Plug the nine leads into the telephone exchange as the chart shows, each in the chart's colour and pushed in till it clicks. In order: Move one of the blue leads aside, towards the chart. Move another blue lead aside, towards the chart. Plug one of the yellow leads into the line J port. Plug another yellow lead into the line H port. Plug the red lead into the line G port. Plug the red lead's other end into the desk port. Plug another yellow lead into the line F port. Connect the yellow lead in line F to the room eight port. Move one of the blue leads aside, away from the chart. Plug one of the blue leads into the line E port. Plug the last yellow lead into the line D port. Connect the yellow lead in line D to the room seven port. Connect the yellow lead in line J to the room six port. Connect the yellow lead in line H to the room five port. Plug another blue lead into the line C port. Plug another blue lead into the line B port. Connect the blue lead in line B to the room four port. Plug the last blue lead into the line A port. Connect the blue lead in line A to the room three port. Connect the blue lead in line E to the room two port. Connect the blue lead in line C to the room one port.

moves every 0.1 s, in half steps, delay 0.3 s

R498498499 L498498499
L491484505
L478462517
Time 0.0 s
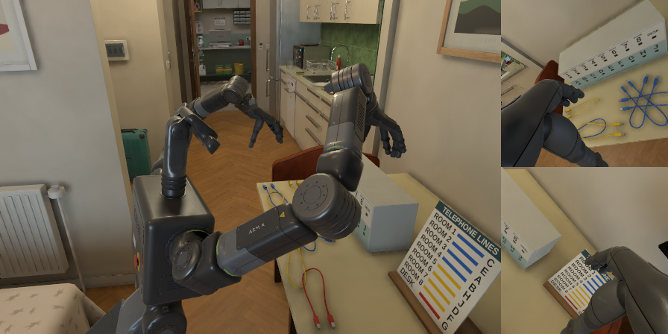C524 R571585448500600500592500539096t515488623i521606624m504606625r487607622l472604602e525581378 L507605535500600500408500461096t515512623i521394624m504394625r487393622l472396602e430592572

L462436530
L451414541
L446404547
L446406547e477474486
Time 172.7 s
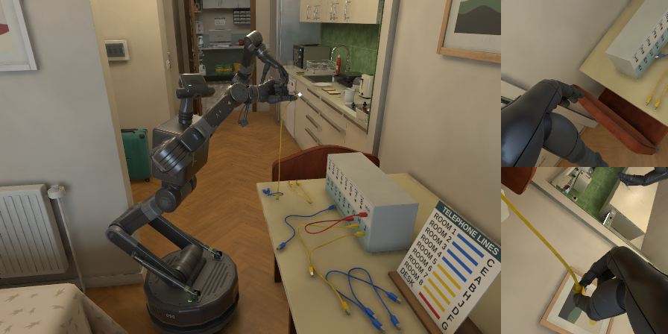C524 R533569554599505484516500599000t516536624i517556625m506545563r490543556l478541551e432600492 L523575666500600500404500528096t515512623i521394624m504394625r487393622l472396602e482585722

R516506365500492500500
R518506362497490500500
R517506366492492501500e516520500
R516504371484496500500e520500507
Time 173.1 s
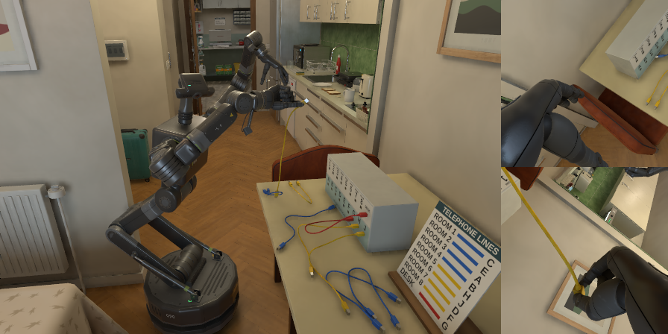C524 R537571531599506486514500599000t517536624i517556625m506545563r490543556l478541551e429608489 L523575666500600500404500528096t515512623i521394624m504394625r487393622l472396602e482585722

R516502371477502499500e527486512
R519508368473506501500e542476522
R521514369470508501500e547470528
R519530380470510501500e542472527
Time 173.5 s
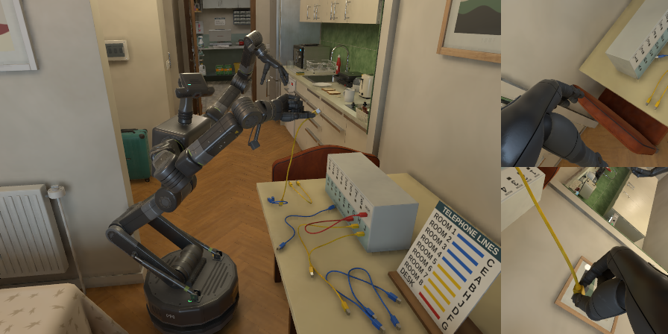C524 R541573502599505491508507599000t517536624i517556625m506545563r490543556l478541551e432613488 L523575666500600500404500528096t515512623i521394624m504394625r487393622l472396602e482584722

R514568421465514507500e509502502
R510602469463518516500e474532478
R510616516460520524500e456542471
R511612553457520527500e461528478
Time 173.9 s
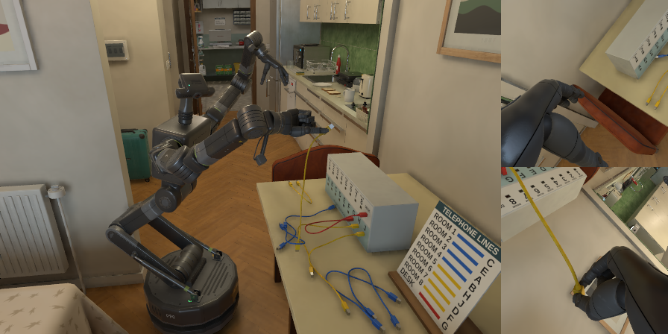C524 R545579476599504485513528595000t517536624i517556625m506545563r490543556l478541551e440608493 L523575666500600500404500528096t515512623i521394624m504394625r487393622l472396602e482585722

R516600584455520525500e473506488
R521590603457518521500
R525584611455516520500
R523580610455514520500
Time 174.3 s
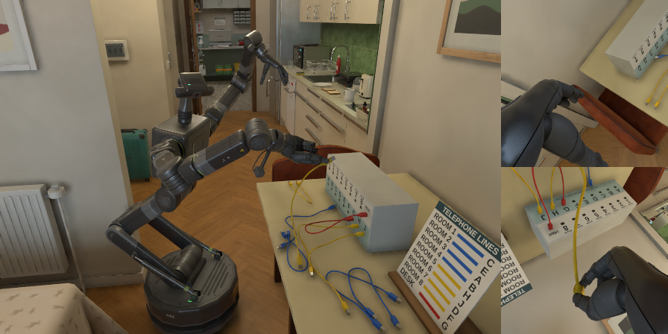C524 R548604480594513469518558579000t517536624i517556625m506545563r490543556l478541551e433615489 L523575665500600500404500528096t515512623i521394624m504394625r487393622l472396602e482584723

R518584603456512521500
R516592597455510523500
R514602590455506525500
R512608580458504525500e580498554
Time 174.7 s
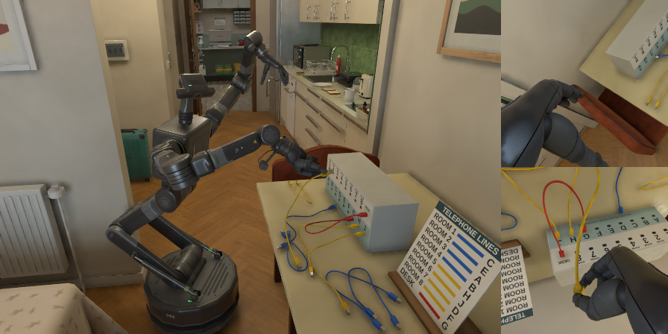C524 R553623502587514453515583554000t517536624i517556625m506545563r490543556l478541551e437613490 L523575666500600500404500528096t515512623i521394624m504394625r487393622l472396602e482585722

R508614569461504522500t503527488
R509616565463502516500
R524618556468500510500
R546614548475500502500
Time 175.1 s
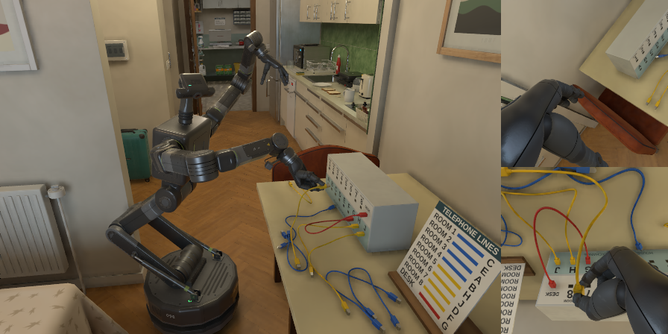C524 R556645520583513445501597523000t517536624i517556625m506545563r490543556l478541551e452612500 L523575666500600500404500528096t515512623i521394624m504394625r487393622l472396602e482585722

R569600536483500499500
R581580528
R571552518
R549528507
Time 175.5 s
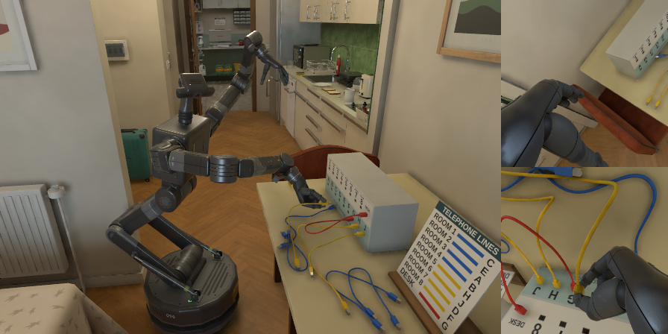C524 R563670532582505443495600501000t516536624i517556625m506545563r490543556l478541551e469621513 L523575666500600500404500528096t515512623i521394624m504394625r487393622l472396602e482585722

R524508499
hold
hold
hold
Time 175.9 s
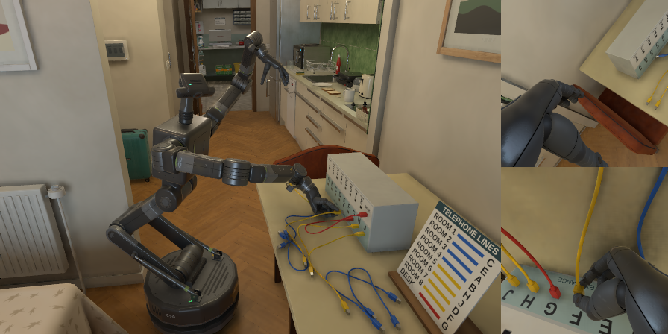C524 R577681536582503442496600499000t516536624i517556625m506545563r490543556l478541551e478631527 L523575666500600500404500528096t515512623i521394624m504394625r487393622l472396602e482585722

R498498499
hold
R500498497
R500496497
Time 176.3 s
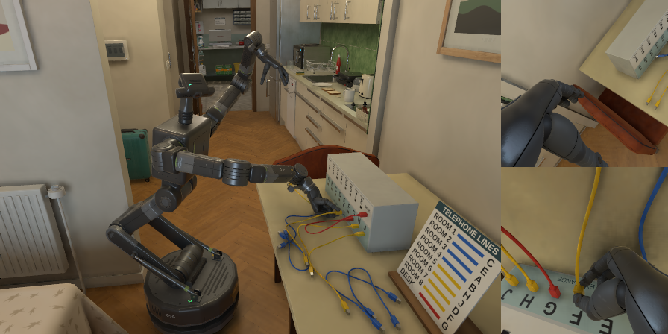C524 R577681535582503443496600500000t516536624i517556625m506545563r490543556l478541551e478631528 L523575666500600500404500528096t515512623i521394624m504394625r487393622l472396602e482585722

hold
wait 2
R501498498503500500500
R506498499507498501500
R508498499
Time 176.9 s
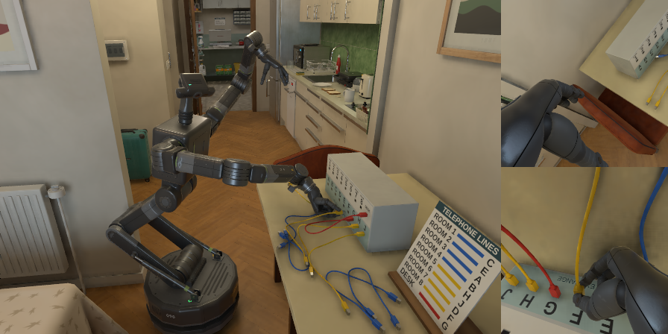C524 R578681535582504443496600500000t516536624i517556625m506545563r490543556l478541551e479631528 L523575666500600500404500528096t515512623i521394624m504394625r487393622l472396602e482585722

R508498499
R507498501
R507498501
R506498499
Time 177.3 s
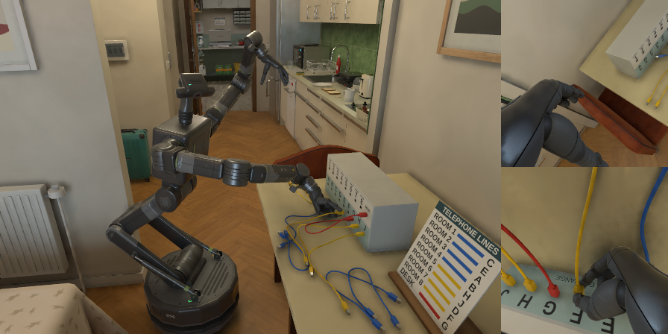C524 R579681535582506444495600503000t516536624i517556625m506545563r490543556l478541551e479631528 L523575666500600500404500528096t515512623i521394624m504394625r487393622l472396602e482585722

R504498498
R501498498
hold
hold
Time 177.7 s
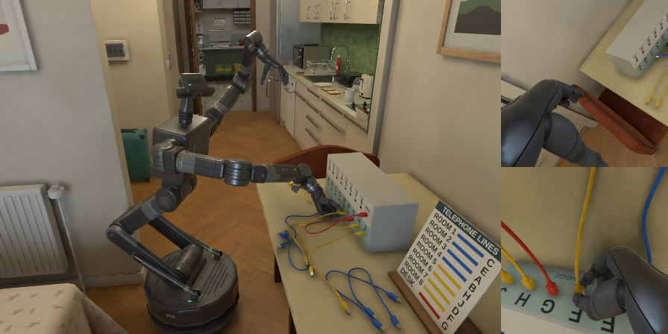C524 R581681535582506444495600503000t516536624i517556625m506545563r490543556l478541551e480632530 L523575666500600500404500528096t515512623i521394624m504394625r487393622l472396602e482585722

R503496500500500503500t504535481i506465479
R507496501501500506500t504537480i507464477
R510494503499498507500i507463477
R510496503499498507500
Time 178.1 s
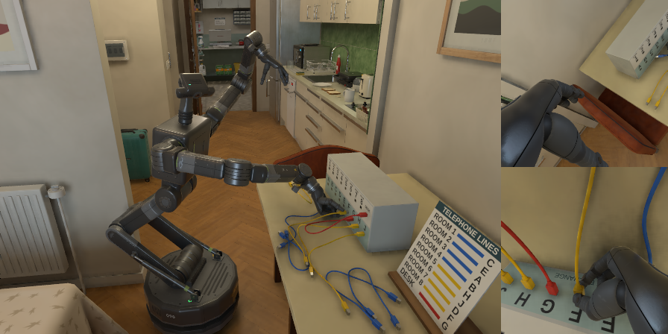C524 R582681535582506444495600503000t517536624i517556625m506545563r490543556l478541551e480632530 L523575666500600500404500528096t515512623i521394624m504394625r487393622l472396602e482585722

R512494502499498507500
R513496503501498506500
R516496503499498504500
R517496501
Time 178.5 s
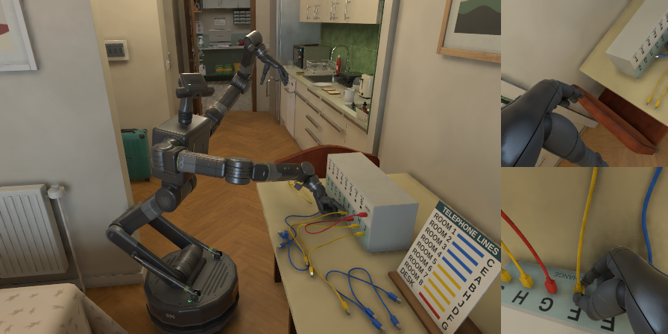C524 R583681536582511444489599503000t517537623i516557625m506545563r490543556l478541551e481632534 L523575666500600500404500528096t515512623i521394624m504394625r487393622l472396602e482585722

R514496501
hold
hold
R501496498t502533483i507465480
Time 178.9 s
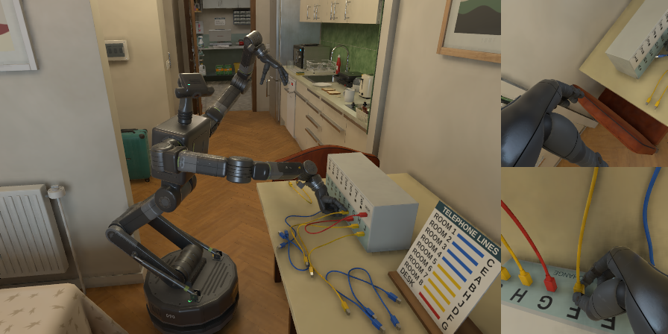C524 R584680536582512444486599502000t518537623i517557625m506545563r490543556l478541551e482633537 L523575666500600500404500528096t515512623i521394624m504394625r487393622l472396602e482585722

R493496496t501525489i505474487e497486487
R493498496502500501500t500509497i501490497e496488492
Rt501500500i501500500
Rt501499500i500501500
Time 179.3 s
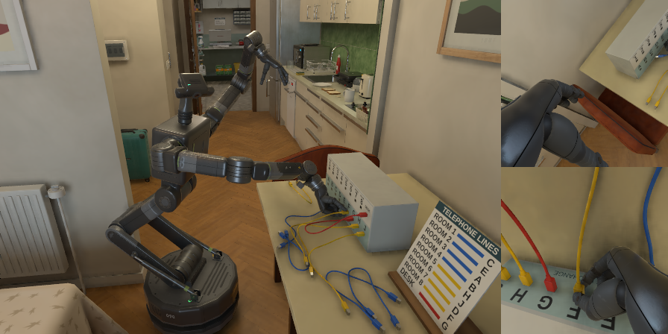C524 R584681536582512444487599502000t517537623i516557625m506545563r490543556l478541551e482633536 L523575666500600500404500528096t515512623i521394624m504394625r487393622l472396602e482585722

R496496499t501499499i500502499
Rt501499499i500502499
Rt500495500i500505500m500500502r500499501l500499501
Rt498493501i499507500m500499505r500499502l501498503
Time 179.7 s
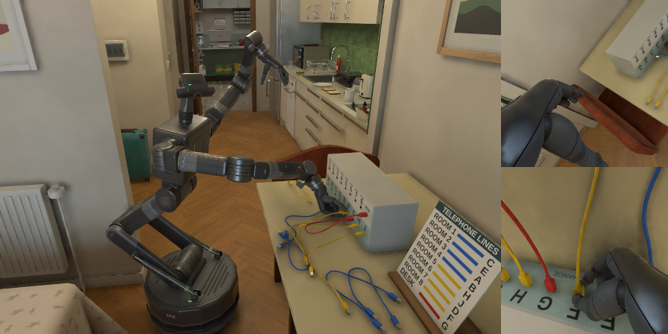C524 R584681536582513444486599502003t517534624i516559626m506545563r490543556l478541551e482631535 L523575666500600500404500528096t515512623i521394624m504394625r487393622l472396602e482585722

Rm500499504r500498506l501498505
Ri499503500m500499507r500499504l500500504
Rt499499500r500499507l500500503
Rm500500505
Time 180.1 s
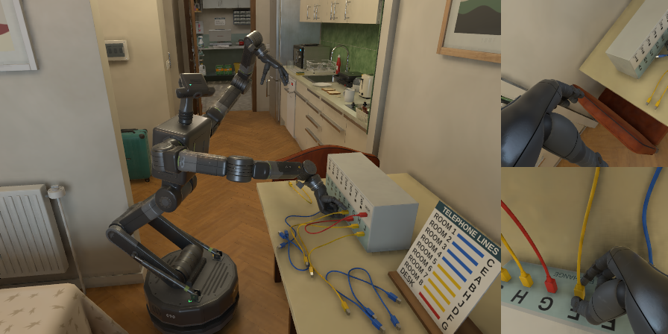C524 R583680536582513444486599502011t517529624i516565625m506544566r490542557l478540553e482631535 L523575666500600500404500528096t515512623i521394624m504394625r487393622l472396602e482585722

R494498501r500499503l501500502
R481496510m500500502r500500502
R465488517l500500502
R438470521498496499500
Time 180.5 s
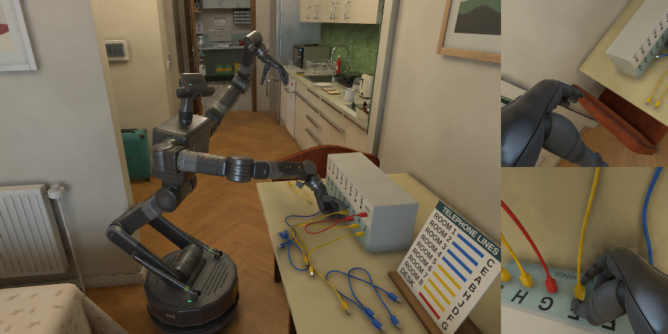C524 R583680536582513444486599502013t516527624i515567625m507543573r490540565l478540557e481631535 L523575666500600500404500528096t515512623i521394624m504394625r487393622l472396602e482585722

R416452516501492498500
R405432505501488498500
R406420495500488500500
R408418489500486500500e438444430
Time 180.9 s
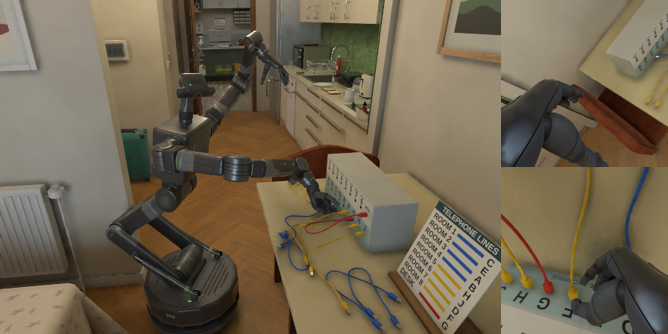C524 R571675540584513447486599502013t516527624i515567625m507543574r490540566l478540559e476625524 L523575666500600500404500528096t515512623i521394624m504394625r487393622l472396602e482585722

R411420488500486500500e435446438
R425432490499490502500
R445448491500492500500
R468470494
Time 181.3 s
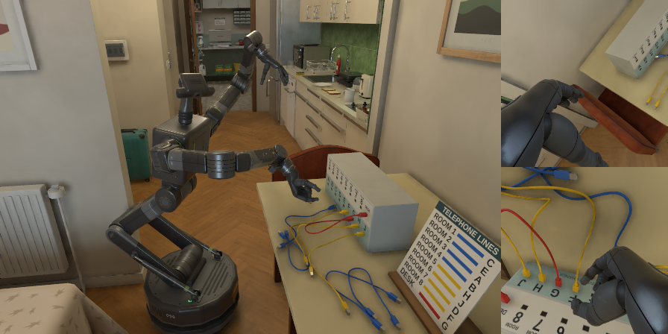C524 R554660539588512455487599501013t516527624i515567625m507543574r490540566l478540559e467616512 L523575666500600500404500528096t515512623i521394624m504394625r487393622l472396602e482585722

hold
hold
hold
B501499501
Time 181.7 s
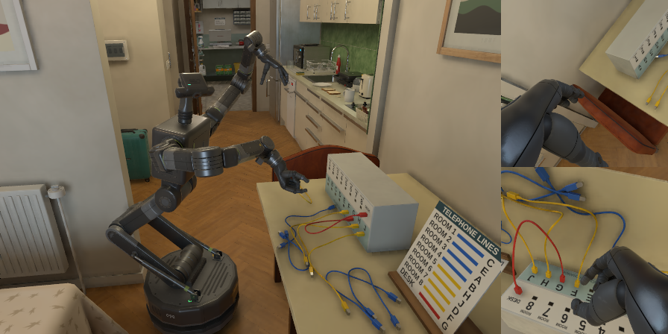C524 R544652538591512459487599500013t516527624i515567625m507543574r490540566l478540559e457610504 L523575666500600500404500528096t515512623i521394624m504394625r487393622l472396602e482585722

B509496508
B522490520
B535484531
B541482536
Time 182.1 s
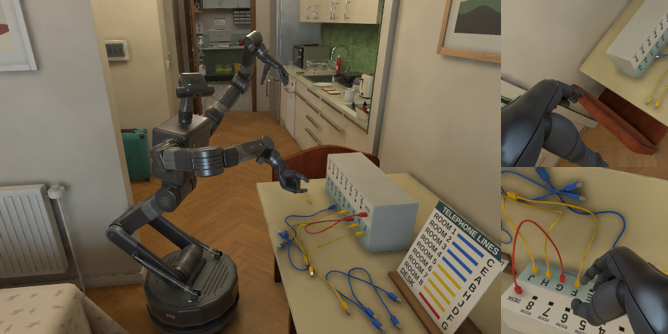C524 R545651538591512459487599500013t516527624i515567625m507543574r490540566l478540559e457610504 L523575666500600500404500527096t515512623i521394624m504394625r487393622l472396602e482584722

B537483532
B525489521
hold
hold
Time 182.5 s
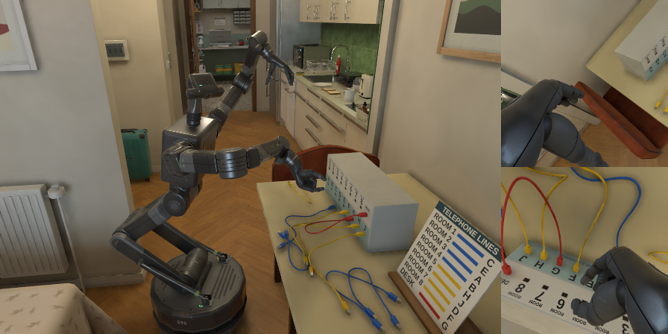C524 R565652540594513468486599499013t516527624i515567625m507543574r490540566l478540559e477610499 L532576665500600500402500518096t515512623i521394624m504394625r487393622l472396602e485584719

hold
hold
R509508495500500503500
hold
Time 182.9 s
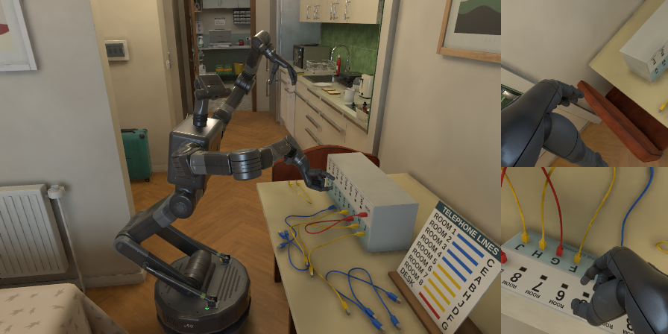C524 R569650543595512470487599498013t516527624i515567625m507543574r490540566l478540559e487609497 L532575667501600500401501516096t515512623i521394624m504394625r487393622l472396602e485584718

hold
hold
hold
hold
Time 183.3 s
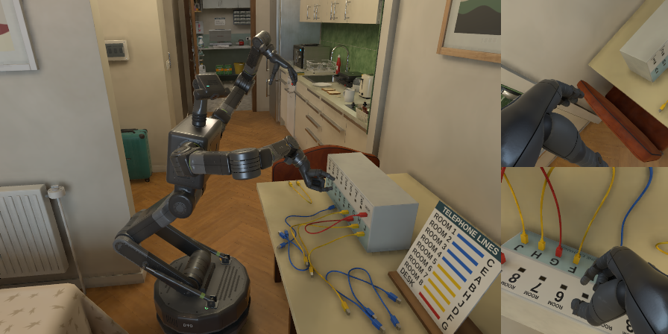C524 R571652542595513470486599498013t516527624i515567625m507543574r490540566l478540559e487610498 L534576666499600500401499516096t515512623i521394624m504394625r487393622l472396602e486585718

R495502489509510497500
R491506479519522493500
R484504468529534489500
R478502463536542488500
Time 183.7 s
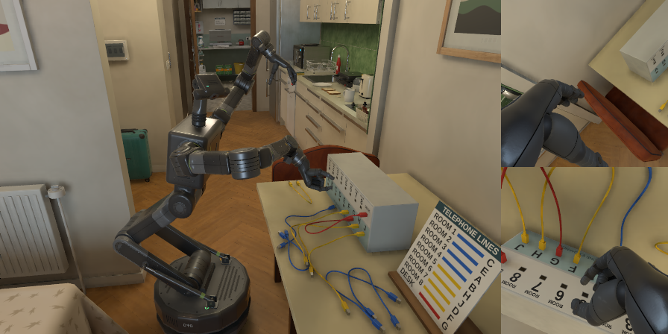C524 R570652541594513468487599501013t516527624i515567625m507543574r490540566l478540559e487610497 L533575667500600500401500516096t515512623i521394624m504394625r487393622l472396602e486584718

R477504458539544485500
R478502457539546485500
R480500456539546485500
R480500456537546487500
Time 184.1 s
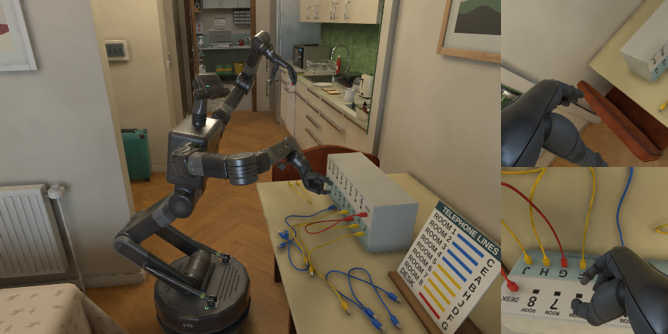C524 R566653534585515449497597524013t516527624i515567625m507543574r490540566l478540559e485613495 L533575666500600500401500516096t515512623i521394624m504394625r487393622l472396602e486584718

R478498457536548485500
R478498457534548484500e481508483
R480498456534548484500e478502482
R480496456534548484500e476508481
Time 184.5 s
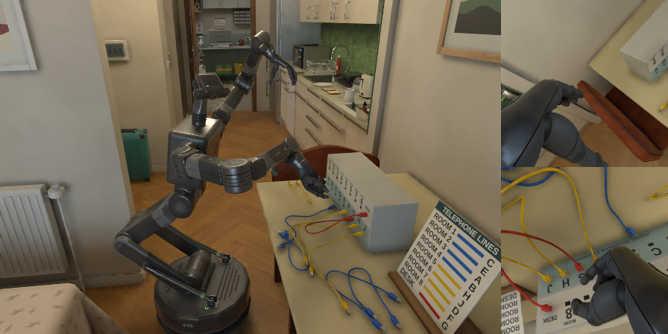C524 R561654523562526426522584549013t516527624i515567625m507543574r490540566l478540559e480618489 L533575666500600500401500516096t515512623i521394624m504394625r487393622l472396602e486584718

R480496456533548482500e476512481
R480500456533548482500
R480496456532548481500
R479492454532548481500
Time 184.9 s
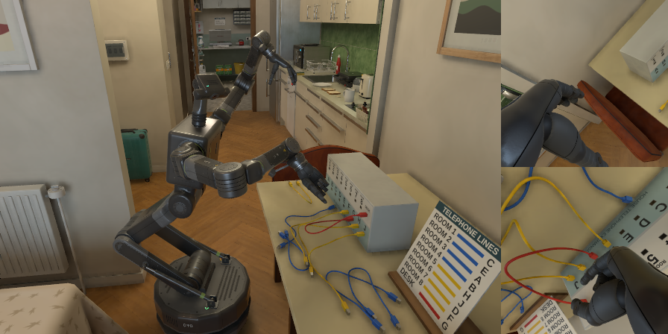C524 R556654514540539417547569555013t516527624i515567625m507543574r490540566l478540559e476618486 L533575666500600500401500516096t515512623i521394624m504394625r487393622l472396602e486584718

R477494453530550482500
R479498451529550481500
R480504453527550480500
R479508451529550478500
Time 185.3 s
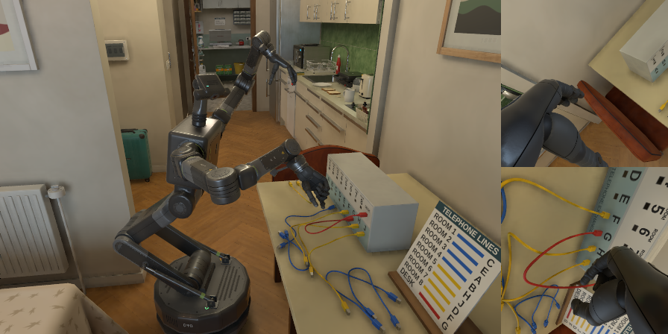C524 R551654503513557419577545545013t516527624i515567625m507543574r490540566l478540559e469622480 L533575666500600500401500516096t515512623i521394624m504394625r487393622l472396602e486585718

R476516451529550478500e464510482
R476524451526550478500
R476534451526550478500
R476544451525550477500
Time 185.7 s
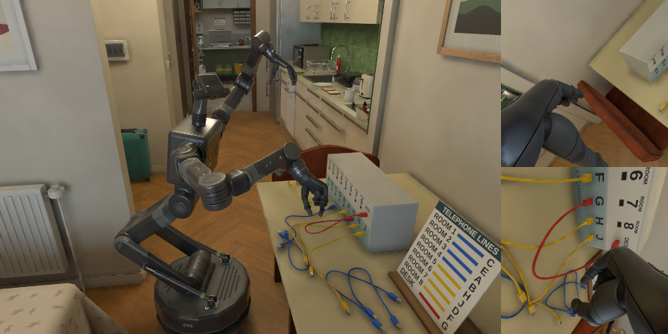C524 R546657494497571430594527523013t516527624i515567625m507543574r490540566l478540559e464624478 L533575666500600500401500516096t515512623i521394624m504394625r487393622l472396602e486585718

R476550451522550477500
R477550456520546478500
R482540467516536482500
R488524478510524488500
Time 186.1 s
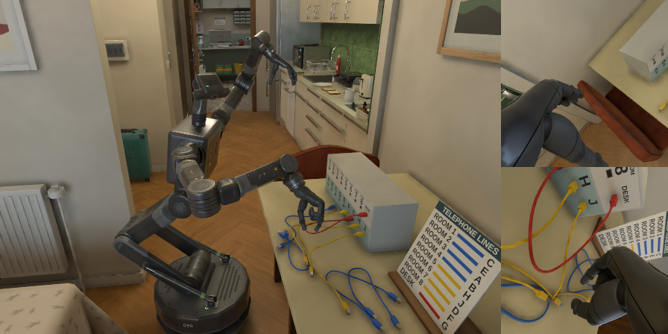C524 R540667483486585450599507485013t516527624i515567625m507543574r490540566l478540559e454629473 L533575666500600500401500516096t515512623i521394624m504394625r487393622l472396602e486585718

R493508490
hold
R499498501500500500500
hold
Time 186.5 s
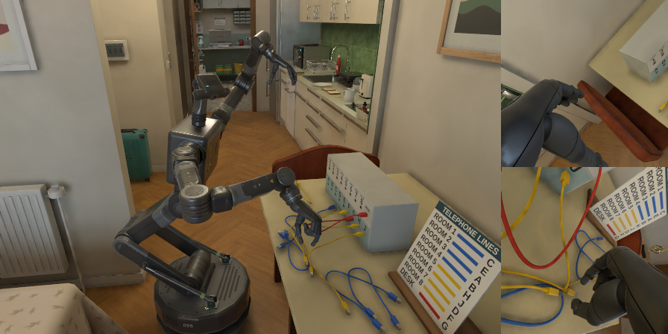C524 R538674478486591460594500467013t516527624i515567625m507543574r490540566l478540559e450631472 L533575666500600500401500516096t515512623i521394624m504394625r487393622l472396602e486585718

R499500501497500500500t499502500i500498500
R497508503490492501500l501500501
R497518506480484502500t500510498i501490498m500501498r500500498l501500499
R496528507472478505500t500502500i500497500m500501500r500499500l501500500
R496534507467474506500t501507498i501492498m500500499r500500499l500500499
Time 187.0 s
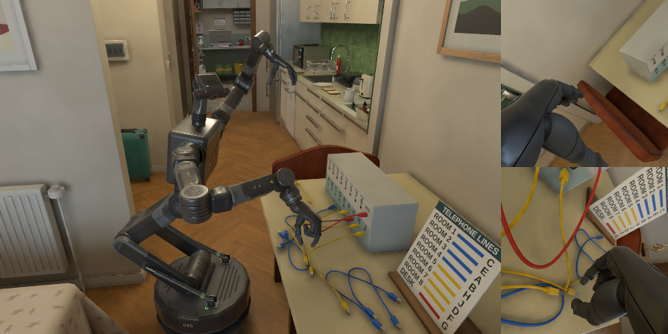C524 R538674478486590459595500467012t515528624i515566625m507543574r490540566l478540559e449632472 L533575666500600500401500516096t515512623i521394624m504394625r487393622l472396602e486585718

R496538507467472506500t500497501i500502501m500500502r500500501l500500501e496504498
R496540507469474505500t500503499i500496499m499500500r500500499e497508500
R496540504473478504500t501511497i502489496m500500497r500500497l500500498e497514500
R496540504480484502500t500498501i500503501m500500501r500500501l500499500e501514501
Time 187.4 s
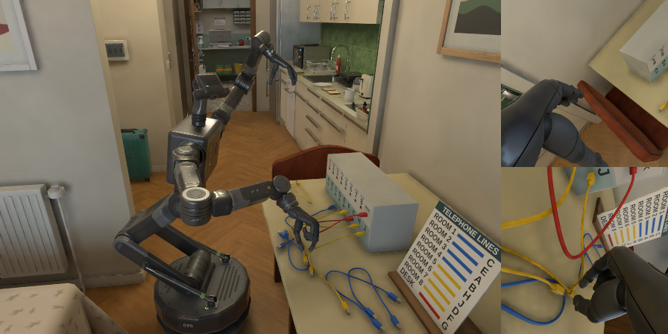C524 R538681478492579439599498484002t515534623i516559624m507544573r490540566l479539559e449634472 L533575666500600500401500516096t515512623i521394624m504394625r487393622l472396602e486585718

R499528501490490501500i499507502r500500501
R497520503496496501500t499495502i498507503
R496514498t500502501i500502501
R497504497499500501500t500504500i500501500
